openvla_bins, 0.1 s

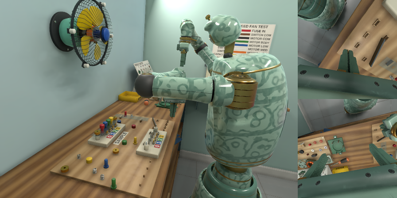R 207 -216 1091, -6 95 29, -26 27 -93, 110. L 127 84 970, -7 95 30, -99 -3 -13, 2. Base. Camera 426, 6 -95 -30

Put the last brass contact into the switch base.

128 128 128 128 128 128 255 121 130 114 126 136 130 0 128 128 128
